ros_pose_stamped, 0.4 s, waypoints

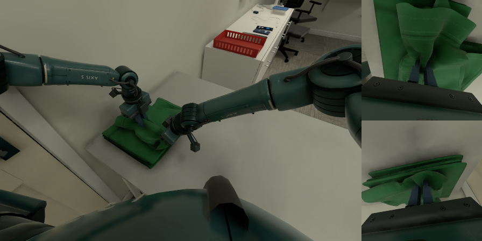R 454 149 857, 21 48 -85, -93 37 -3, 8. L 498 259 864, -1 -9 -100, 93 -37 3, 12. Base. Head 12 48. Camera 106 16 1356, 65 14 -74, 21 -98 0
right_pose: {position: {x: 0.4538, y: 0.1489, z: 0.8572}, orientation: {x: -0.544, y: 0.794, z: 0.143, w: 0.232}}
right_gripper: {position: 0.0078}
left_pose: {position: {x: 0.4976, y: 0.2588, z: 0.8639}, orientation: {x: 0.828, y: 0.559, z: -0.029, w: 0.036}}
left_gripper: {position: 0.0120}
base: {forward: 0.0000, left: 0.0000, turn_left: 0.000}
head: {pan: 0.209, tilt: 0.839}

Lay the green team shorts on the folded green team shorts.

right_pose: {position: {x: 0.4542, y: 0.1472, z: 0.8553}, orientation: {x: -0.546, y: 0.795, z: 0.135, w: 0.229}}
right_gripper: {position: 0.0228}
left_pose: {position: {x: 0.4978, y: 0.2578, z: 0.8620}, orientation: {x: 0.828, y: 0.559, z: -0.028, w: 0.036}}
left_gripper: {position: 0.0270}
base: {forward: 0.0000, left: 0.0001, turn_left: 0.000}
head: {pan: 0.210, tilt: 0.838}
